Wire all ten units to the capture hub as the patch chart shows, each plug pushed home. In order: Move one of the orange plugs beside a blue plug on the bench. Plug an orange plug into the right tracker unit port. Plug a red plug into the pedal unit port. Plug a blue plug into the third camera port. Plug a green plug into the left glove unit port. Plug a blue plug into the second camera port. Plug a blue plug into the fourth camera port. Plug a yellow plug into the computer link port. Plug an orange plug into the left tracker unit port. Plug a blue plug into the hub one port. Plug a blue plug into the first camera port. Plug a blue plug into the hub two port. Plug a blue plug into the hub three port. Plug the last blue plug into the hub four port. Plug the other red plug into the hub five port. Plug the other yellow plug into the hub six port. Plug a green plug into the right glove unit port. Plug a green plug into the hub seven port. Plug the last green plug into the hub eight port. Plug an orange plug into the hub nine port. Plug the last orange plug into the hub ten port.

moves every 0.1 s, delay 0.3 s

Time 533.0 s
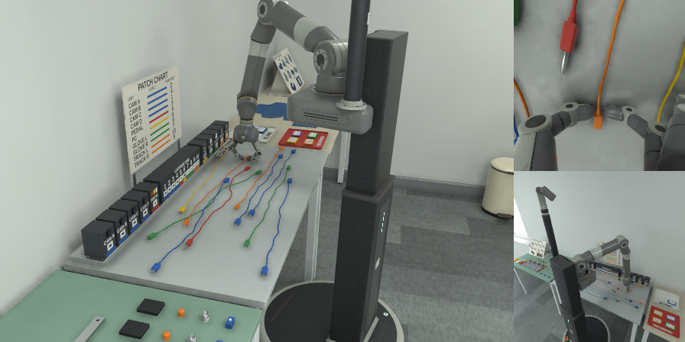C523 R489703754497599511404494528016t500479658i530625657m500519660r470625657e516540729

R500500500m500495500
Rt500504500m500495499
Rt500503500m500495500
Rt500503500m500495500
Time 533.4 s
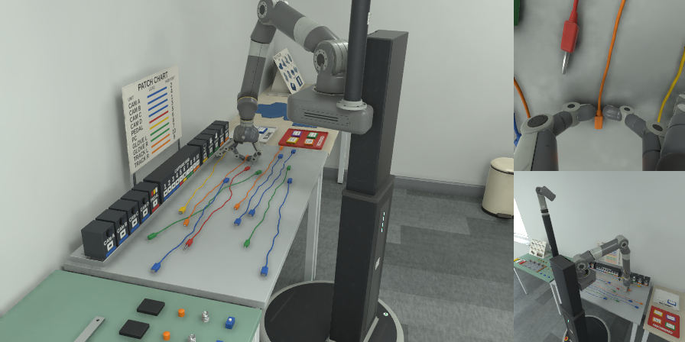C523 R490703754497599512404494528008t500483658i530625657m500514660r470625657e516540729

Rt500501500m500498500
Rt500500499i500498501m500498498r500499501
Rt500504498i500495504m500494496r500496504
Rt500503498i500493506m500494497r500492507
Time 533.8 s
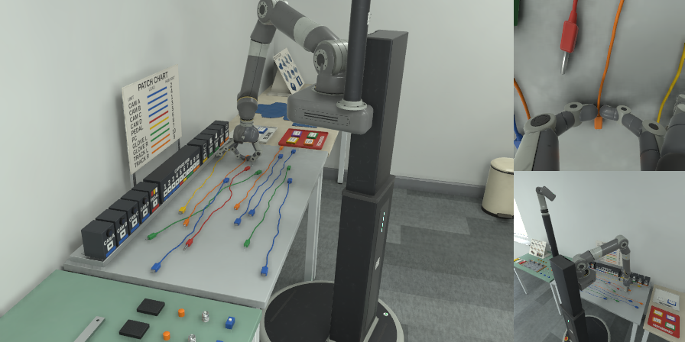C523 R490703754497599512404494528002t500485658i530625657m500510661r470625657e516540729

R500498500i500492506m500495498r500492507
R501488500i500492506
R503476502501499500500i500492506
R508464509502496499500t500503499i500493505r500498501
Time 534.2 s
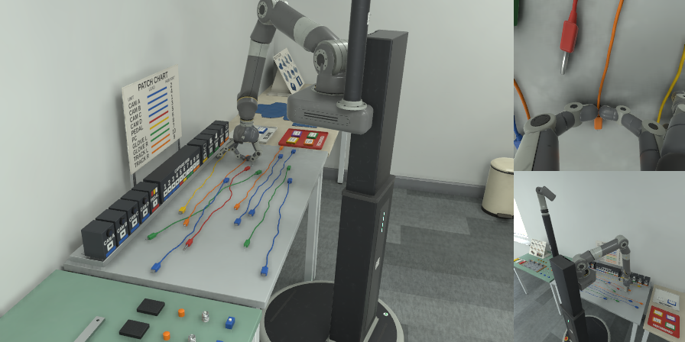C523 R490703754497599512404494528000t500486658i530618662m500509660r470618663e516540729

R512456517503494499500t500504498i500492505m500494497r500497502
R509453528505492499500i500493504r500496503
R503453537506491499500t500505498i500493504m500493496r500492505
R495454540506490499500i500492504m500493496
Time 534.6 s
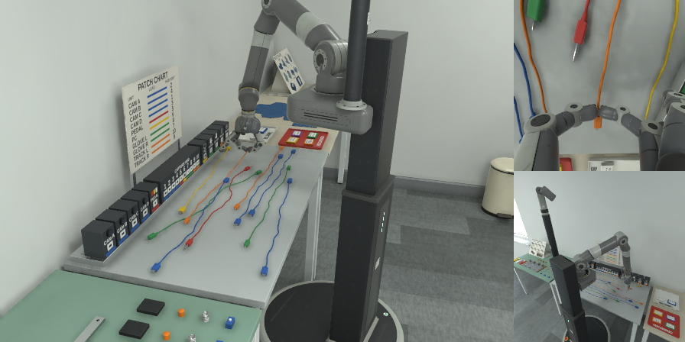C523 R493688759497599515403494522000t500486658i530609669m500509660r470614666e524527727

R491455541507490499500i500492504
R489455542507491500500i500494503m500492496r500494504e523486499
R488455541506491500500i500496502r500493504e524489500
R493454542507490500500e522489498
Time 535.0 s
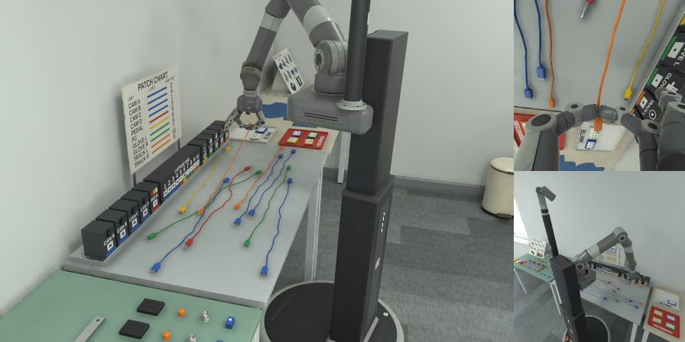C523 R491667776495597524400493506000t500487658i530599674m500509660r470606671e536516726

R497453540507489501500i500498501r500498501
R500452539507490501500r500498501
R503452539507490501500
R503453540507489502500
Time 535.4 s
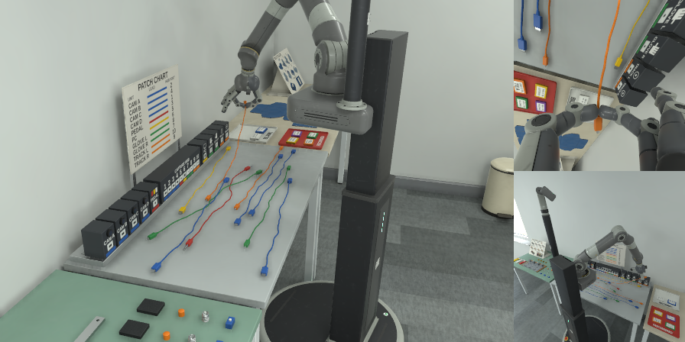C523 R488646795490594533401493490000t500487658i530596676m500509660r470600674e547511725

R506456538507488503500
R521471523505486502500
R537490506502483502500e543495498
R547509490499484501500e545497496
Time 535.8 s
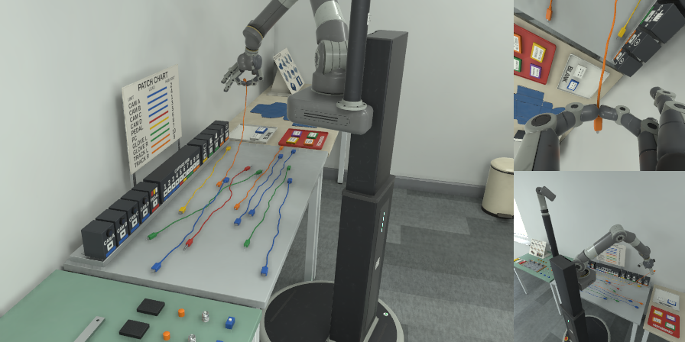C523 R489625812482590540404493473000t500487658i530595676m500509660r470599675e558508725

R550523478497486500500e548503497
R551529472496487500500
R551528472496487499500
R549530472495486498500
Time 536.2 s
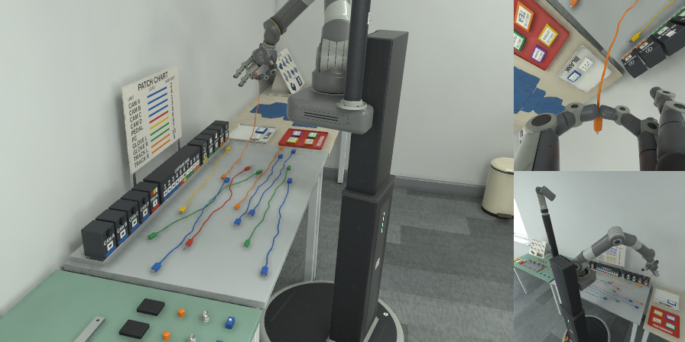C523 R508627809472590535413492451000t500487658i530595676m500508660r470599675e578507723

R544535472494485498500
R525541478494482497500
R503548484493479495500
R478547494493480493500
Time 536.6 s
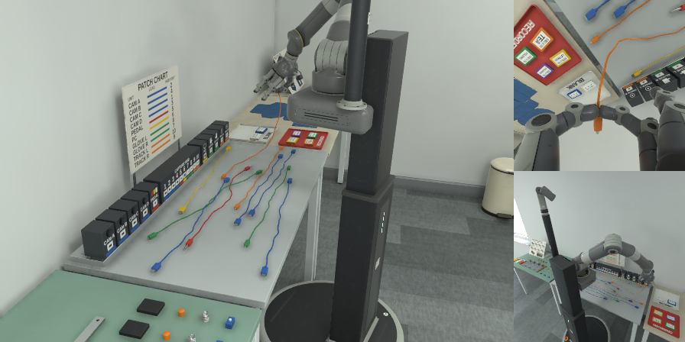C523 R530640797469592523425491434000t500487658i530595676m500508660r470599675e600514723

R460542502494482492500
R451537506495484492500
R449535507495485493500
R449534507496486493500
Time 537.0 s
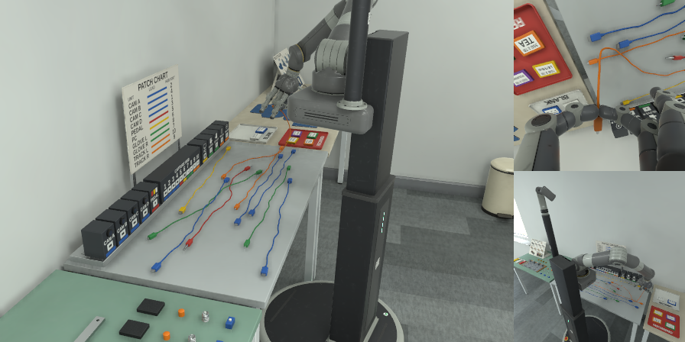C523 R523660794473596504448489415000t500487658i530595676m500508660r470599675e595532735

R450534508498486493500
R450532509499489494500e445543511
R453530510500492496500
R463524509500496498500
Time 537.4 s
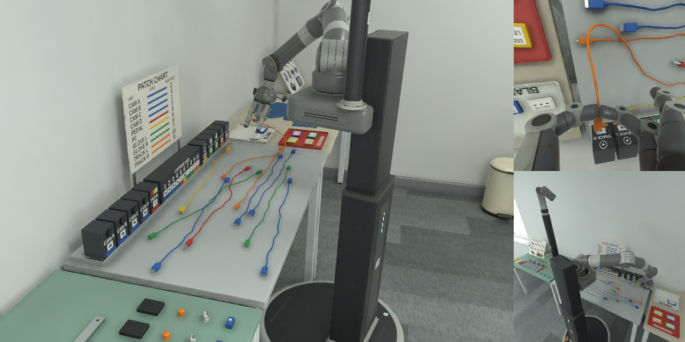C523 R501676797484598492468487406000t500487658i530595676m500508660r470599675e570550746

R473517508501499499500
R482510506
R489506503
R494503502
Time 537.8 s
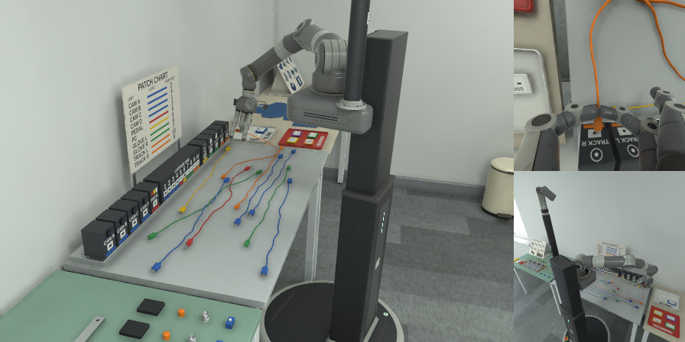C523 R484687800489599489475487404000t500487658i530595676m500508660r470599675e550567747

R497501501
hold
hold
hold
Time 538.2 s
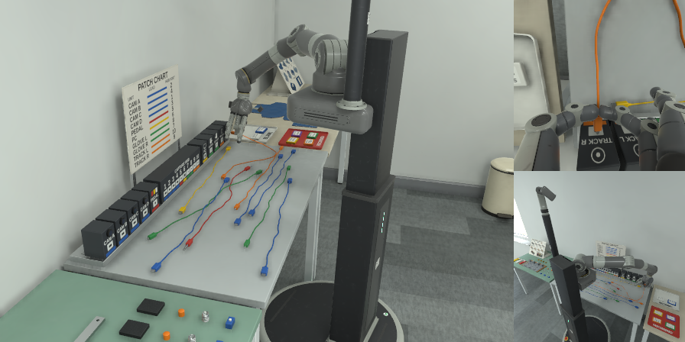C523 R480689801489599490475488404000t500487658i530595676m500508660r470599675e547570746

hold
R499502501500499498500
R498504502500498495500
R497504502501498495500
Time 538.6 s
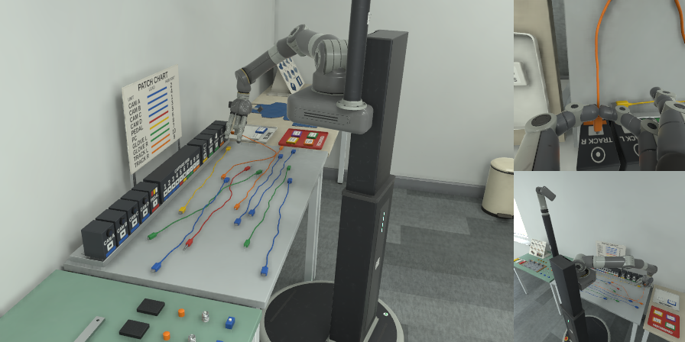C523 R480689801489599491474488404000t500487658i530595676m500508660r470599675e547570746

R497504503501499496500
R497503503501499496500
R496504501
R496504500500500498500
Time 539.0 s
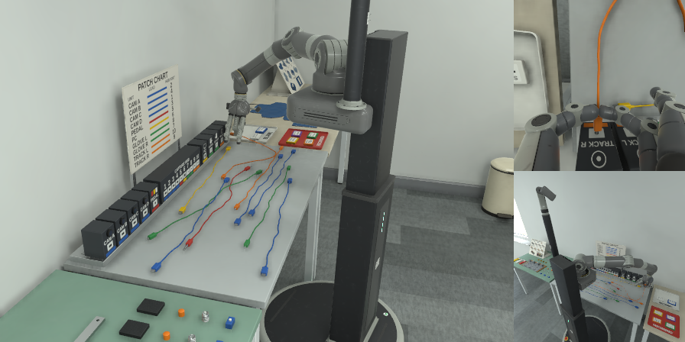C523 R479691802495599491476490403000t500487658i530595676m500508660r470599675e541573745

R497503500500500499500
R497502501
R498502501
R497501500
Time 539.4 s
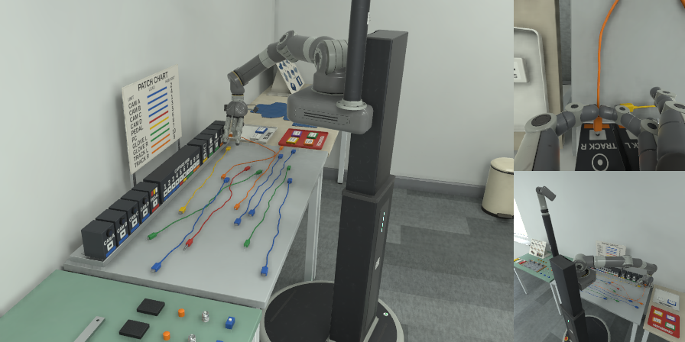C523 R478692803498600491476491403000t500487658i530595676m500508660r470599675e536576743

R496499500501500501500
R496497500502499505500
R496495500502497509500
R496494499502497510500
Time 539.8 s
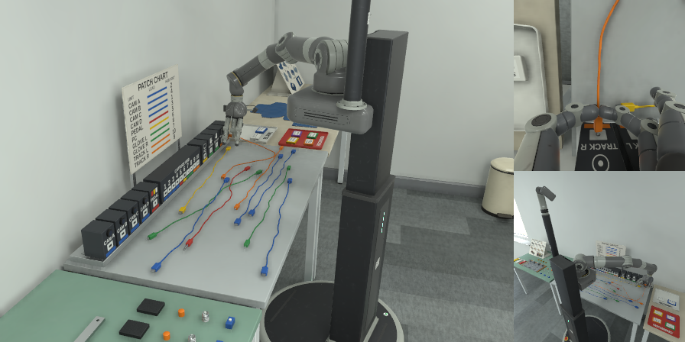C523 R477693803498600492477492403000t500487658i530595676m500508660r470599675e536577743

R494495499502498508500
R492496500501499505500
R491497501
R490498501
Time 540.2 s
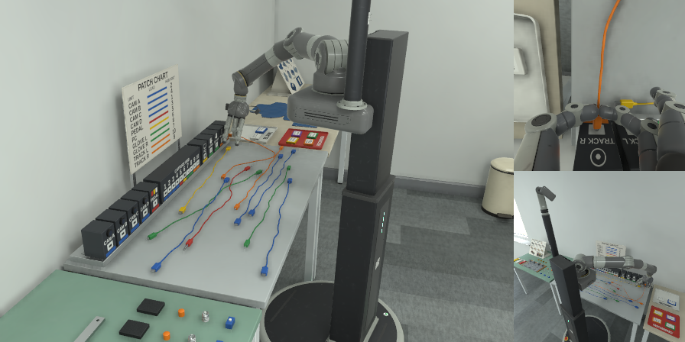C523 R477692803486599495481492402000t500486659i530595676m500509660r470599675e545572746

R489498500
R490498500
hold
R492497500
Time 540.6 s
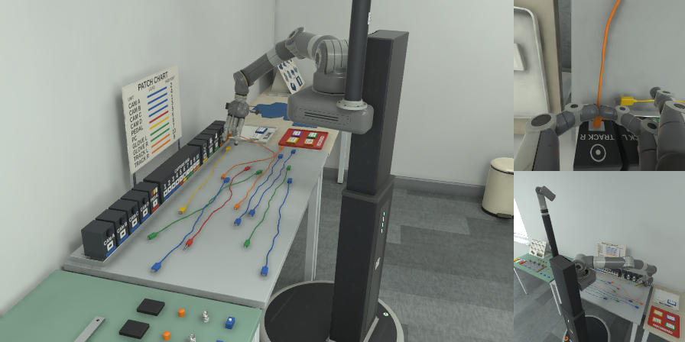C523 R475691803485599494481492402000t500486659i530595676m500509660r470599675e545573746

hold
hold
R496498499t500506496
R500499499t500503497i500509496m500497497r500507496
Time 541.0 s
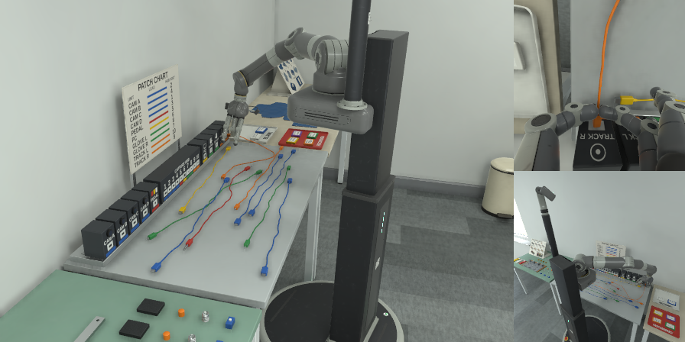C523 R475691803485599494481492402000t500486659i530595676m500509660r470599675e545573746

R501499499t500497499i500520489m500505499r500515491
Rt500494500i500522486m500509500r500523484
Rt500493500i500520486m500510501r500519486
R500498499t500494500i500513490r500512490
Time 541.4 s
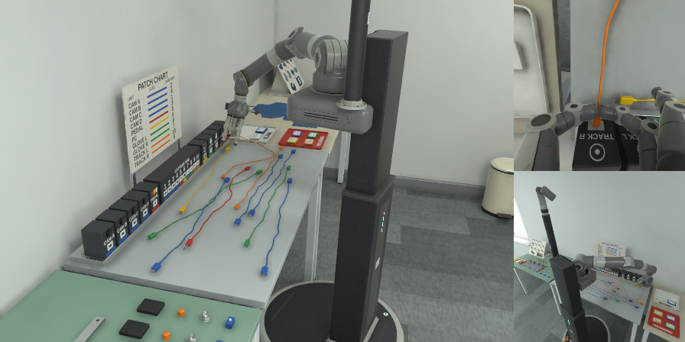C523 R475691803484599495481492402001t500485658i530604672m500509659r470605672e545572746

R502487495500499500500t500495500m500503500
R502477487500497500500t500497500
R499479467500494500500t500500499
R495487447499490500500t500501500e512467499
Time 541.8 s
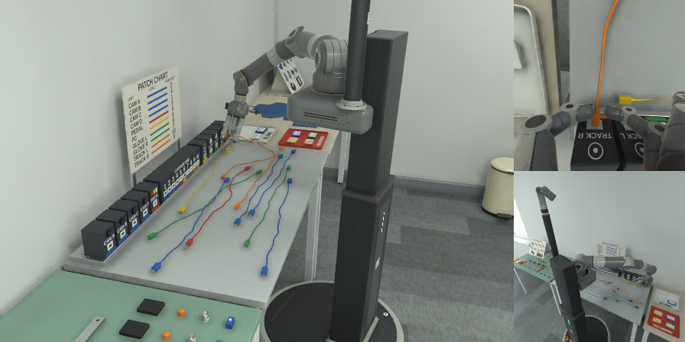C523 R475689802484599495482492402017t500479658i530624658m500519660r470623658e547569746

R492491438499488499500t500502500e509470497
R492491437500488499500
R493491437499488499500
R493492436499488499500
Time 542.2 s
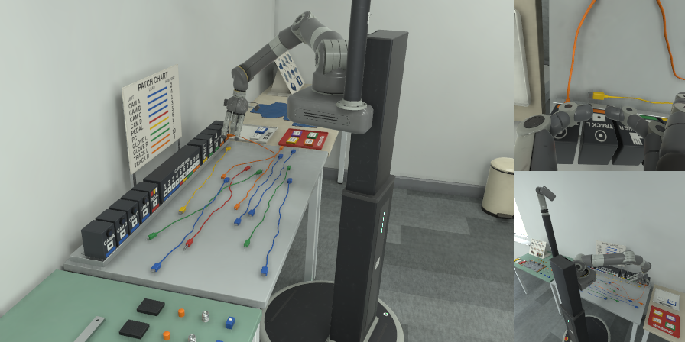C523 R474682781485599493496492400017t500478658i530624657m500519660r470624657e552554746

R492492437499488500500
R492492437499488500500e490481492
R492492437499487499500e486483491
R493494437499488499500e481483489
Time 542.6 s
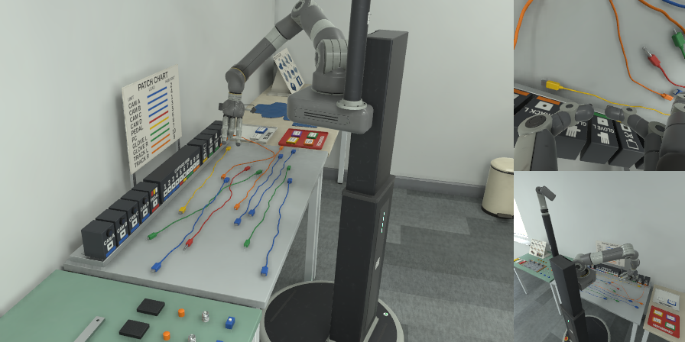C523 R471678753487599491514493401016t500479658i530624657m500519660r470624657e549541742

R492495436500488500500e477485488
R492497437500487500500
R493498437499488499500
R493499437499488499500
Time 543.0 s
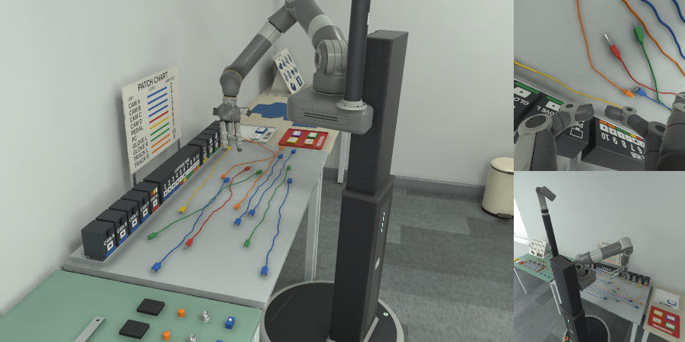C523 R468675724490599489533493406016t500479658i530624657m500519660r470624657e540533737

R492500437500488500500
R492501436500488500500e464497480
R493502436500487499500e463501479
R493503437500487500500e462502476
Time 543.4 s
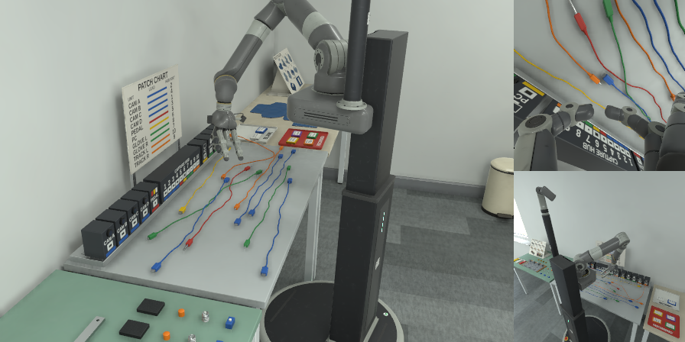C523 R465675696493599488550493414016t500479658i530624657m500519660r470624657e525528729

R492504437500488500500e461504473
R492504437500488500500e462507471
R493505436500488500500e462509468
R493506437500488500500e463511466
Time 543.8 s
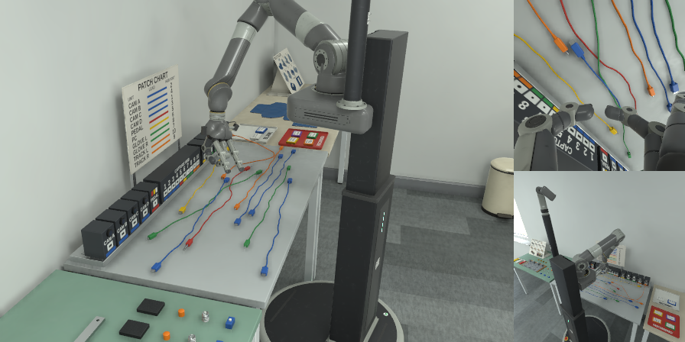C523 R462676667496599487566493425016t500479658i530624657m500519660r470624657e508529717

R492506437500488500500e465513464
R492506437500488500500e467515462
R492506437500488500500e469516460
R493507438500488500500e471518458
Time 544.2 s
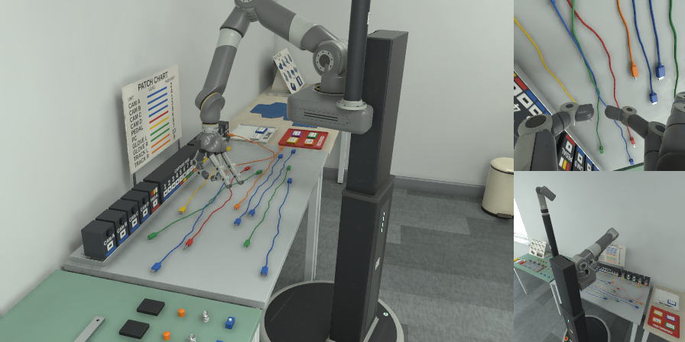C523 R459679638498599487579493438016t500479658i530624657m500519660r470624657e492534702

R493508437500488500500e474519456
R492508438500488501500e477521454
R493508443500489501500
R494507449500490500500
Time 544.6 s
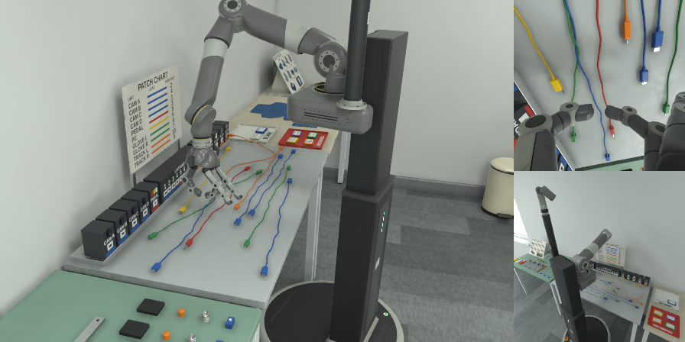C523 R456682610501599487589493454016t500479658i530624657m500519660r470624657e479542682

R495505459500492500500
R496504469500494501500
R498503480499496501500
R499502488499497501500
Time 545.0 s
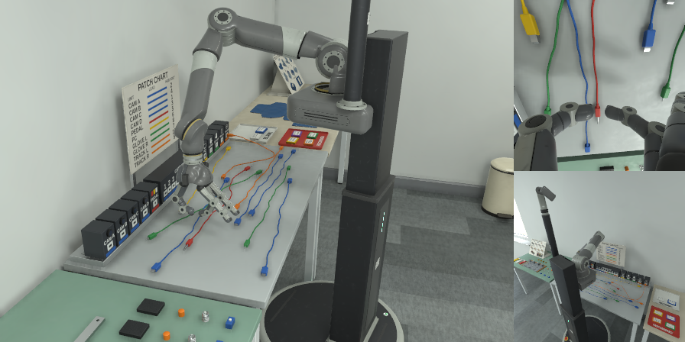C523 R453686587503599489595493469016t500479658i530624657m500519660r470624657e472550664

R499501493
hold
R500499500500500500500
hold
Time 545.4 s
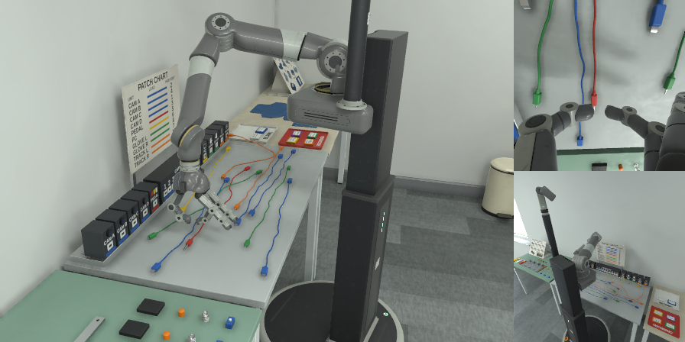C523 R453687580503599488596494473016t500479658i530624657m500519660r470624657e471552659

R499500500
hold
R500501500
R499509503e499508504
